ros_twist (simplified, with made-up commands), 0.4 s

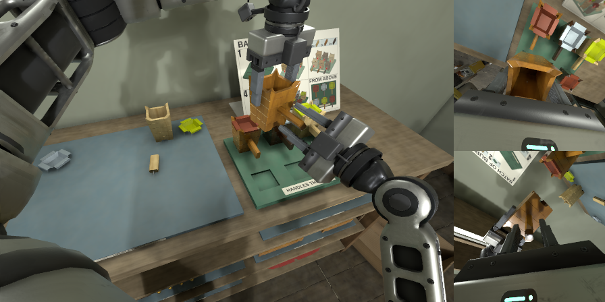R 465 68 1096, 54 84 -1, -49 31 -81, 40. L 506 127 1116, 0 0 -100, 83 -55 0, 71. Base. Head 26 45. Camera 113 37 1339, 63 32 -71, 45 -90 0

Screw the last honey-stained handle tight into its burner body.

right_twist: {linear: {x: 0.000, y: 0.001, z: 0.000}, angular: {x: -1.21, y: -1.87, z: 0.02}}
right_gripper: {position: 0.040}
left_twist: {linear: {x: 0.000, y: 0.000, z: 0.000}, angular: {x: 0.00, y: 0.00, z: 0.00}}
left_gripper: {position: 0.061}
cmd_vel: {linear: {x: 0.000, y: 0.000}, angular: {z: 0.000}}
head: {pan: 0.00, tilt: 0.00}
